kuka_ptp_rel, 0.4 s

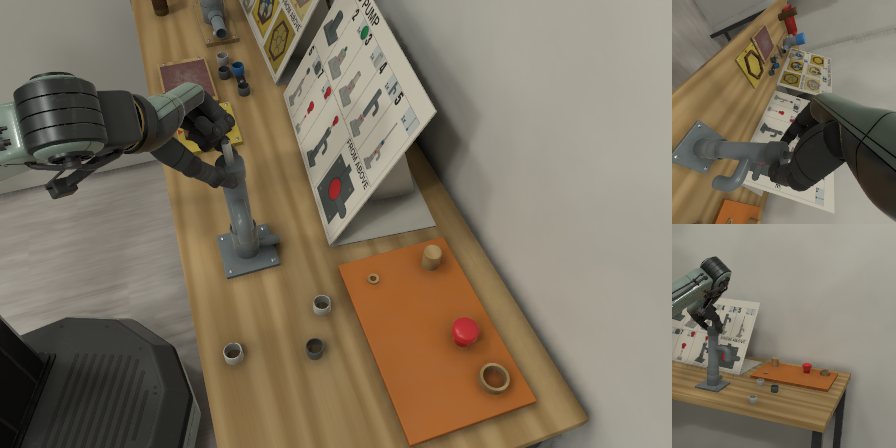R joints 7 -6 125 45 -92 -105, 495 105 209, 60 10 -79, -16 99 0, 20, tips 20 28 149, 20 82 150, 8 54 76, -13 52 68. Torso joints 745. Base. Camera 668 -426 745, -2 63 -78, 100 4 0

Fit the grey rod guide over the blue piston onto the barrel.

PTP_REL {A1 0.00, A2 -0.14, A3 -0.32, A4 -0.01, A5 0.33, A6 -0.33}
GRIP(5.8)
SET_thumb({thumb_x -1.0, thumb_y -9.0, thumb_z 2.2})
SET_index({index_x -1.6, index_y 8.0, index_z 2.1})
